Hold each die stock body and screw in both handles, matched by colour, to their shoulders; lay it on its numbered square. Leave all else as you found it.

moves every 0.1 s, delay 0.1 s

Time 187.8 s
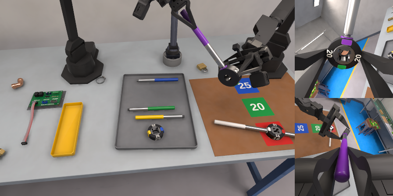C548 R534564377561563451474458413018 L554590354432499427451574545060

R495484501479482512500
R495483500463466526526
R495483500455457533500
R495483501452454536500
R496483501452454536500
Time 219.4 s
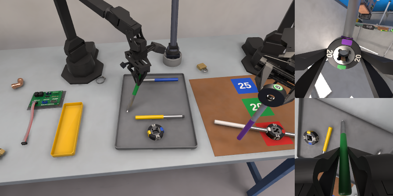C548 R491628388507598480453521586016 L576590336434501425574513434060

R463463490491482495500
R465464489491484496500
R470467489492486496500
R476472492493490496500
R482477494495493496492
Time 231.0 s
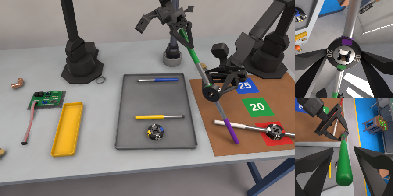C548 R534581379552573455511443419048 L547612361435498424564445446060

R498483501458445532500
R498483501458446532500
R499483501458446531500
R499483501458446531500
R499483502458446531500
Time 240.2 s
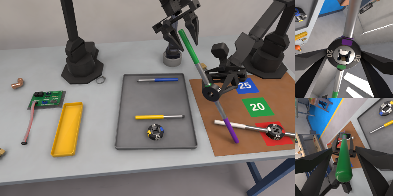C548 R534580380553573457427565521048 L547612361434498425563444446060

R495487500458446532500
R494487499458446533485
R495486499459446533500
R495487500461448531500
R496486500472463522500
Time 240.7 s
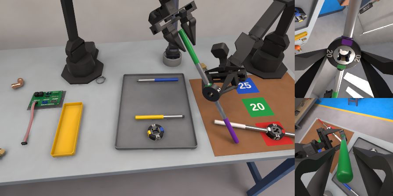C548 R533581379552574456427512433033 L547612361434498425563444446060

R497486500483479511500
hold
hold
hold
hold
R498486501498500497467
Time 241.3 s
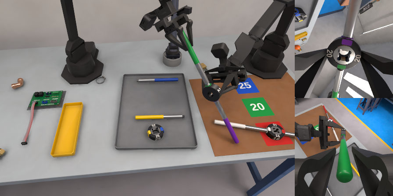C548 R533581379551574456446487417033 L547612361434498425563444446060

hold
hold
hold
hold
hold
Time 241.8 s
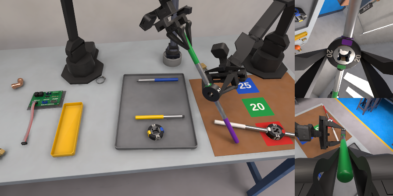C548 R533581379551574456446487417016 L547612361434498425563445446060

R498486501505509491500
R498485502517526480500
R499485503529541470500
R500485503536551464500
R500484503538554462500
R500484502538554461500
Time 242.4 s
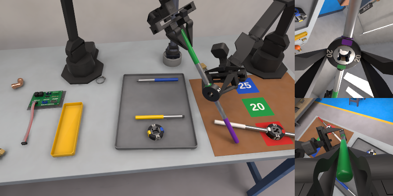C548 R533581380551574457421522443016 L547612361434498425563444446060

R500483501538554461500
R500482501538554461500
R499483500538554462500
R499482500537554462500
R499482499537554462500
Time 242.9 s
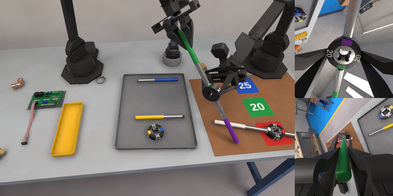C548 R534580380553573457434567534015 L547612361434498425563444446060

R498482499537554462500
R498482498537554461500
R498482498537554461500
R497482498537554462500
R496483498537555462500
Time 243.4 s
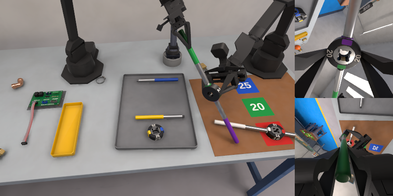C548 R534580379553572456516543589016 L546612361434498425563444446060

R495484498537554463500
R495484498537555463500
R494485498537555463500
R494485499537555462500
R495485499536555463500
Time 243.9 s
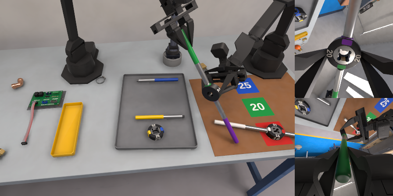C548 R534580379552572455581474552015 L546612362434498425563444446060

R495486499536555463500
R495486500537554463500
R495486501537555462500
R496486502538555462500
R496486502538555461500
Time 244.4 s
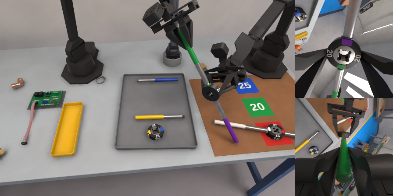C548 R533580378551573454563432462016 L546612362434498425563444446060

R497486502538555462500
R497486503538555462500
R497486502531546468510
R497486502520530478504
R497485501
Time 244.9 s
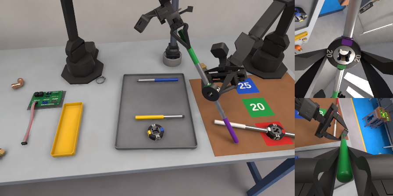C548 R533581379550574456481460411019 L546612362434498425563444446060

hold
R497485500492492502507
R497484498479475513500
R497483498467459523524
R497483498461449530500
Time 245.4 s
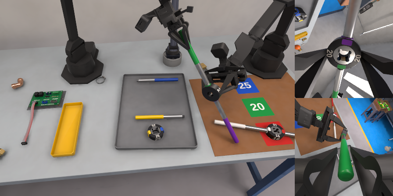C548 R533581379550574456477462410027 L546612361434498425563444446060

R498483499459446532500
R498484499459445533500
R499483500459446532500
R500483500459445532500
R500483500459445531500
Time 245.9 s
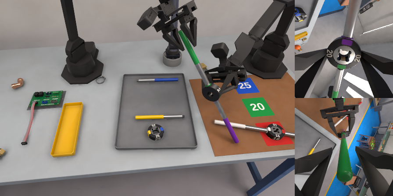C548 R533580378551573454559432457048 L546612361434498425563444446060

R500483501459445532500
R500483501459446531500
R499483502459447531500
R500483502460447531500
R499484503460447531500
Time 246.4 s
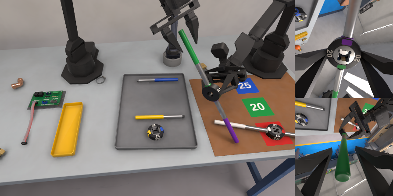C548 R534579378553572454582471549048 L546612361434498425563444446060

R499485504460446532500
R499485504460446532500
R498486504460446532500
R498486504460446532500
R498486504460446531500
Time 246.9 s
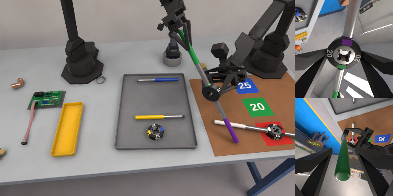C548 R534580379553572455521540589048 L546612361434498425563444446060

R497487504460446532500
R497487503460446532500
R496488503460446532500
R496488503460445532500
R495487502460445532500
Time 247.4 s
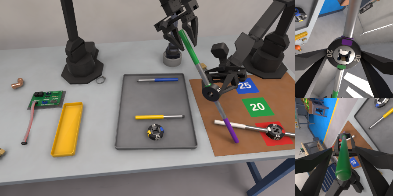C548 R534580380553573457438568539048 L546612361434498425563444446060

R494488501459445533500
R494487500459446533500
R493487499459446533485
R494487499459446533500
R494487500466455527500
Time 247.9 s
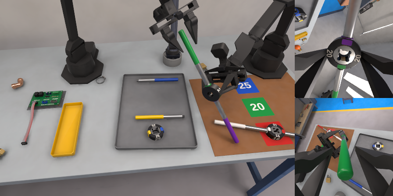C548 R533581380552574457419526447043 L546612361434498425563444446060

R495486500478471516500
hold
hold
hold
R496486501498500498500
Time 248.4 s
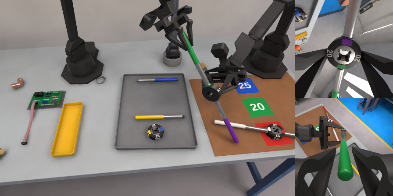C548 R533581379551574456446488417033 L546612361434498425563444446060

hold
hold
hold
R497486501498500498467
hold
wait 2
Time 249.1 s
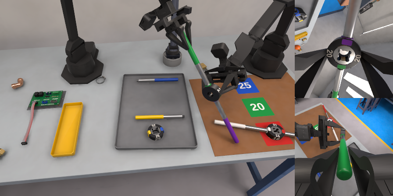C548 R533581379550574456446487417016 L546612361434498425563444446060

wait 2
R497486501501503495500
R498485502511517485500
R499484503523534474500
R500484503533547466500
R500484502537553462500
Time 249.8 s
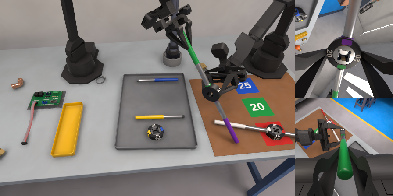C548 R533581379551574456433501425016 L546612361434498425563445446060

R500483502538554461500
R500483501538555461500
R499483501537554462500
R499483500537554462500
R499482500537554462500
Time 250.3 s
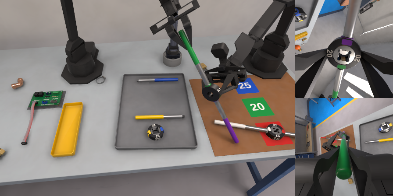C548 R534580380552574457420560506015 L546612361434498425563444446060

R498482499537555462500
R498482499537555462500
R498482499537554462500
R498482498537554461500
R497482498537555461500
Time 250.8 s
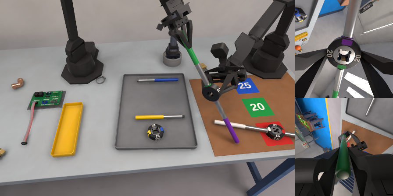C548 R534580380553573456488557581015 L546612362434498425563444446060

R496483498537555462500
R495484498537555462500
R495484498536554463500
R494485498537554463500
R494485499537554463500
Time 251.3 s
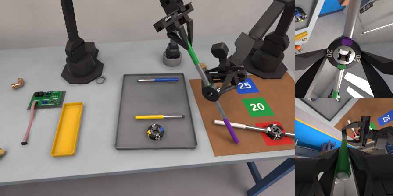C548 R534580379553572455569495573015 L546612362434498425563444446060

R494485500537555463500
R494485500537555462500
R495485500537555462500
R495486501537555462500
R495486502538555462500
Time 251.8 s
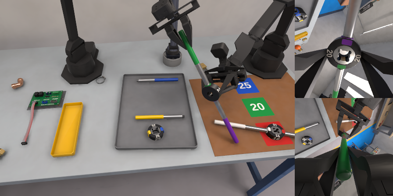C548 R533580378551573454578438489015 L546612362434498425563444446060

R496486503538555462500
R496486503538555462500
R496486503538555462500
R497486503536552464510
R497485502525538473504
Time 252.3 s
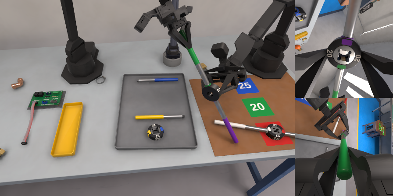C548 R533581379551574455506446416015 L546612362434498425563445446060

R497485502513521484500
R497485502504508492500
R497485501498499498507
R497484500486483508500
R497484499473466519525
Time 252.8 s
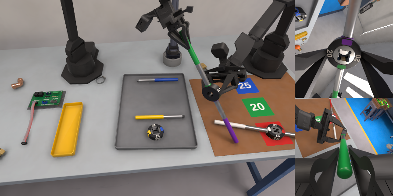C548 R533581379551574456468469411023 L546612361434498425564445446060

R498483499464453527500
R498482498460447531500
R499482499459445532500
R499482499458445532500
R500483500459445532500
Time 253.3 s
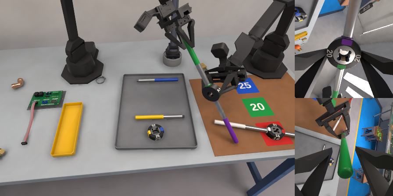C548 R533580378550574455536434434048 L546612361434498425564445446060

R500483500459445532500
R500483501459445532500
R501483502459446531500
R501483502460446531500
R501484503460445531500
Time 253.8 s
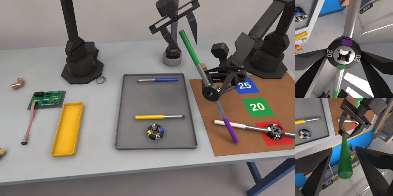C548 R533580378551572454586453521048 L546612361434498425564445446060

R500485504460445532500
R500484503459445531500
R499485503460446531500
R498486504460446531500
R498487504460446531500
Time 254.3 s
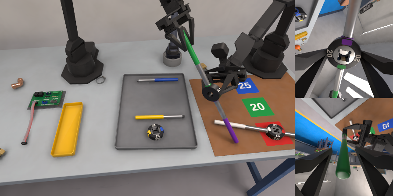C548 R534579379553572455546520587048 L546612361434498425564445446060

R497487504460446532500
R497487504460446532500
R496488504460446532500
R496488504460445532500
R496488503460445532500
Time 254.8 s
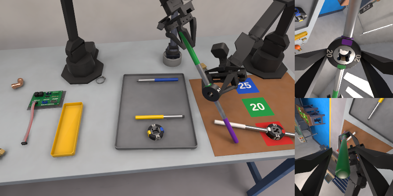C548 R534580379553573456460567562048 L546612361434498425564445446060

R495488503460445533500
R494488501460446533500
R494488501459445533500
R495487500459445532485
R495486500459445532500
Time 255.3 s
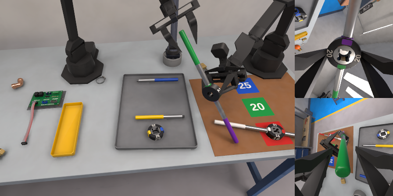C548 R533580380552574457414544473048 L546612361434498425564445446060

R495487500461448531500
R495487500471463522500
hold
R496487501493492503500
R496487502
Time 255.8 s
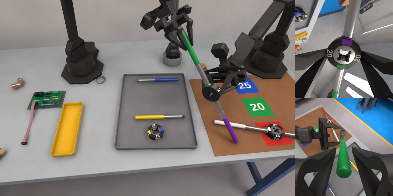C548 R533580379551574456444489418033 L546612361434498425564445446060

hold
hold
R496486501499500498467
hold
R497486501
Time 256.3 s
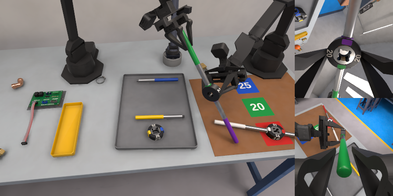C548 R533581379550574456446487417030 L546612361434498425564445446060

R498485501498500497500
hold
hold
R498485501500503495500
R499484501510517485500
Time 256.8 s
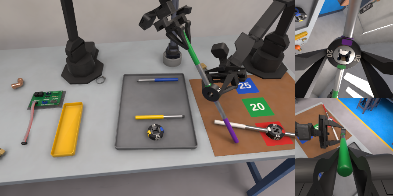C548 R533581379550575456446487417016 L546612361434498425564445446060

R500483502522534474500
R500483502532548465500
R500483502536553462500
R500483501537554461500
R500482501537554461500
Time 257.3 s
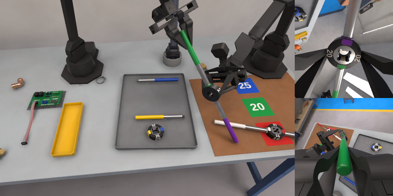C548 R533581380551574457415535460016 L546612361434498425564445446060

R499482500537555461500
R499482500538555461500
R499482499537554461500
R498482499537554462500
R498482498537554461500
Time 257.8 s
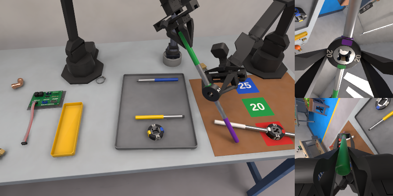C548 R534580380553573457448568551016 L546612361434498425563444446060

R498482498537554462500
R497482498536554461500
R497483498536554462500
R496483498536554462500
R495484498537554463500
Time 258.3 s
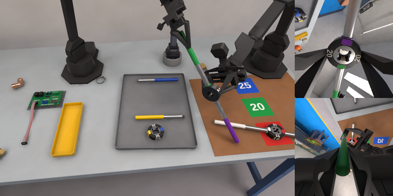C548 R534579379553572455534531589016 L546612362434498425563444446060

R494484498537554462500
R494485498537554463500
R494485498537554462500
R494485499537555462500
R494486500537555462500
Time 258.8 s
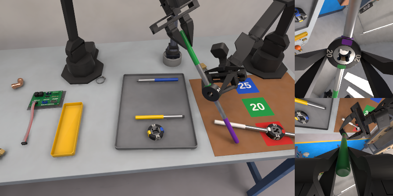C548 R534579378552572454585462536016 L546612362434498425563444446060

R494486501537555462500
R495486502537554462500
R496487503538555462500
R496487504538555462500
R497487504538555462500
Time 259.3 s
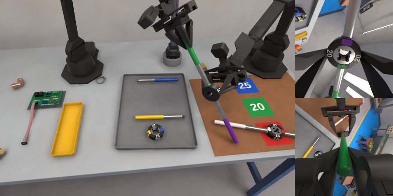C548 R533580378550573454549432445016 L546612362434498425563445446060

R497486504538555462500
R498486504535552463510
R498485503525537472504
R498484502511518485504
R498484501491490503500
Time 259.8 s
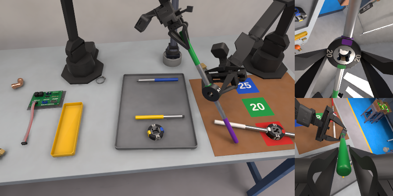C548 R533581379550574455471466411020 L546612361434498425564445446060

R497483499475468517528
R498483499464453527500
R498483499460447531500
R498483499459446532500
R498483499459446532500
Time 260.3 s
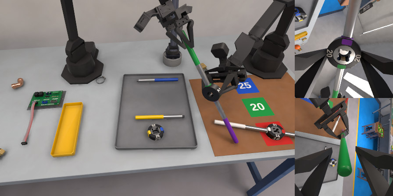C548 R533580378550573454528436428048 L546612361434498425564445446060

R499483500459446532500
R499483501459445532500
R500483502459445532500
R500483502460446532500
R500483503460446531500
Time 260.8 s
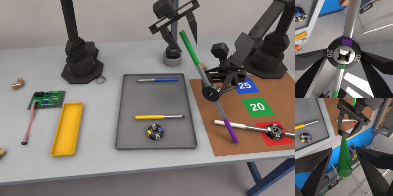C548 R533579378551572454584448513048 L546612361434498425564445446060

R500483503460446531500
R500483503459446531500
R499484503459446531500
R498485504460446532500
R498486505460446532500
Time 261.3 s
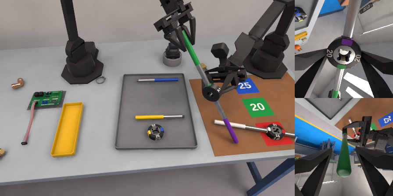C548 R534579378553571454554513583048 L546612361434498425564445446060

R497487505460446532500
R497486504460446532500
R496487504460446532500
R496487504460446532500
R495487504460446532500
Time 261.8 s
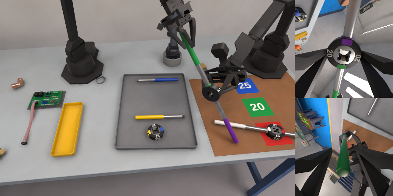C548 R534580379553572456468565569048 L546612361434498425564445446060

R495487503460446532500
R494487502460446533500
R494487502460446533500
R494487501460446533500
R494486500459446533485
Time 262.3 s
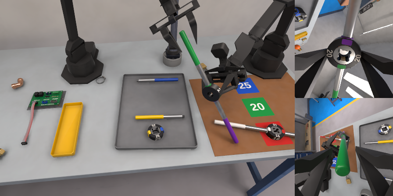C548 R533580380552574457415550484048 L546612361434498425564445446060

R495485499459445532500
R495485499461448531500
R496485500472462521500
R496485500483479511500
hold
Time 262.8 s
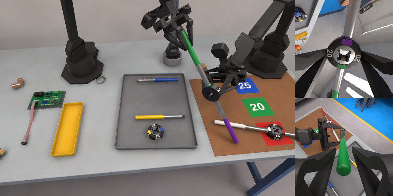C548 R533581379551574456442491419033 L546612361434498425564445446060

hold
hold
hold
R497485501498500497467
hold
hold
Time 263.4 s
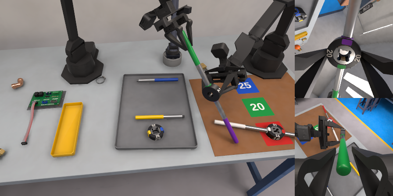C548 R533581379550574456445488417029 L546612361434498425564445446060

hold
hold
hold
R497485502505509491500
R498485503517526480500
R499484503529541469500
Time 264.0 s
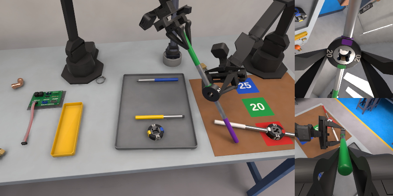C548 R533581379550574456444489418016 L546612361434498425564445446060

R500484504536550463500
R500483503538553462500
R500483503538554461500
R500482502538554461500
R500482501537554461500
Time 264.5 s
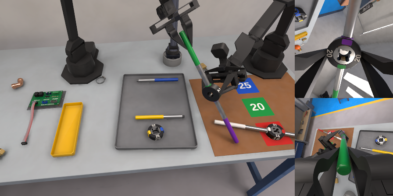C548 R534580380552574457415547478016 L546612361434498425563445446060

R500482500537554462500
R499481500537554462500
R499481499537553462500
R499481499537553461500
R499480498536554461500
